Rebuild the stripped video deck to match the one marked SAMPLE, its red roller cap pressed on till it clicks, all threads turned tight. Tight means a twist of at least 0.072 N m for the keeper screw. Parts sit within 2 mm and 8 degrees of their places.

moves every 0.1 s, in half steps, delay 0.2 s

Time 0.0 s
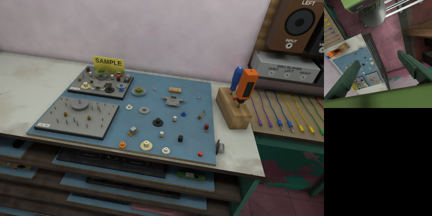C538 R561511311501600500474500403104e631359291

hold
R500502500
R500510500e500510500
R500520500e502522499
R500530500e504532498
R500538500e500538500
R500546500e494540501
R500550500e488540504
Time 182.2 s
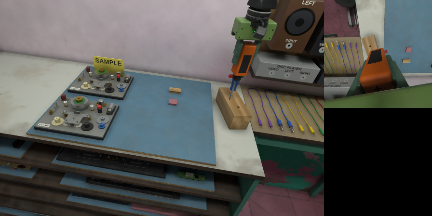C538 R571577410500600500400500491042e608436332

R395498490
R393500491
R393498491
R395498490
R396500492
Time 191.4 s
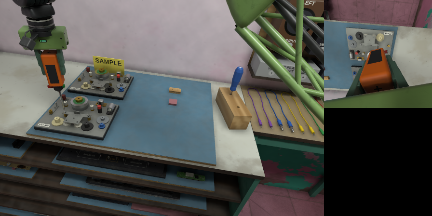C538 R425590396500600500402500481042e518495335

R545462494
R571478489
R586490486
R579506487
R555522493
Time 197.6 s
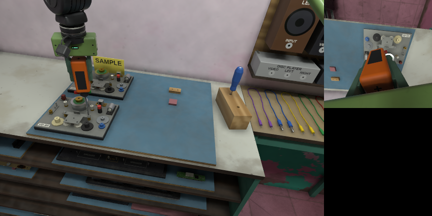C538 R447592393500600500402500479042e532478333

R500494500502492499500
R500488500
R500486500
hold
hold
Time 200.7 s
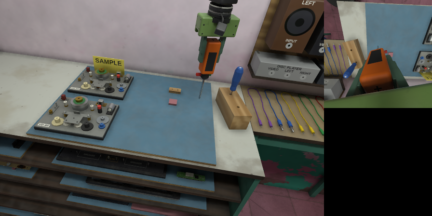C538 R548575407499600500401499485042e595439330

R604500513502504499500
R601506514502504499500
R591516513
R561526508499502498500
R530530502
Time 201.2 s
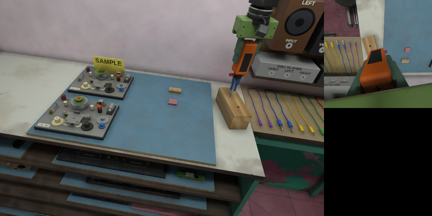C538 R577576410499600501401499489042e610435331

R510520502
hold
hold
hold
R500506500
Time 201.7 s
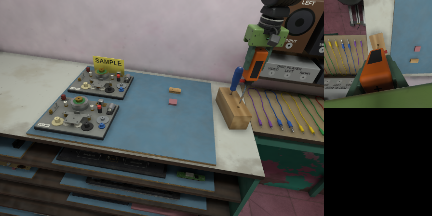C538 R586582412500600500401500490042e613437334

R500512500
R498516501
R498514501
R500516500
R500518500
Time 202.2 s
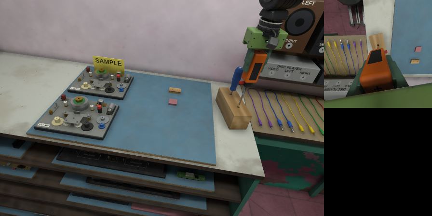C538 R586584412500600500400500490042e612438336

R500524500
R500532500
R500536500
R500538500
R500536500
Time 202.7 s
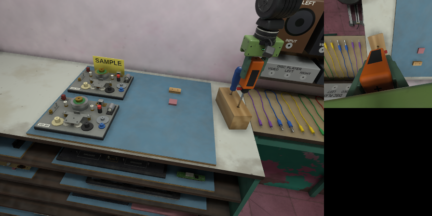C538 R586591412500600500401500490042e610440340

R500530500
R500520500
R500514500
hold
hold
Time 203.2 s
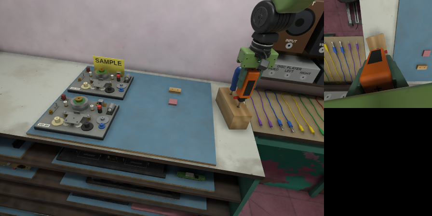C538 R586601412500600500401500490042e608444346

hold
R500500500500500500533
hold
hold
hold
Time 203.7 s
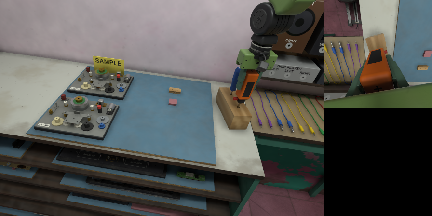C538 R586602412500600500401500490047e608445347

hold
hold
R500490500
R500470500
R500444500
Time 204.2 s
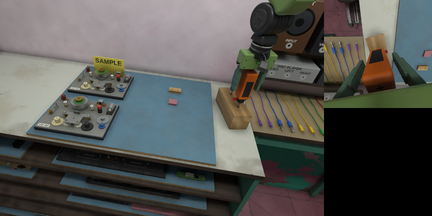C538 R586601412500600500401500490075e608445347

R500420500
R500406500
R500406500
R501420502
R500442500
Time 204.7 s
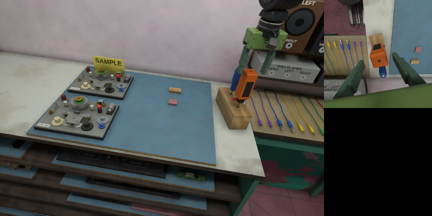C538 R586582411500600500401500490075e612437336

R500466500
R500486500
hold
hold
hold
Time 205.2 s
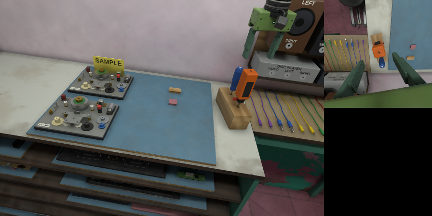C538 R586570412500600500401500490075e615433327

hold
hold
hold
hold
hold
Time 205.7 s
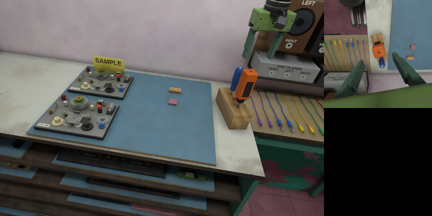C538 R586570412500600500401500490075e615433328

hold
hold
hold
hold
hold
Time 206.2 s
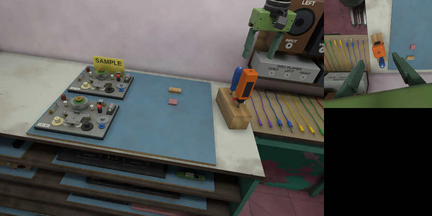C538 R586570412500600500401500490075e615433328

done
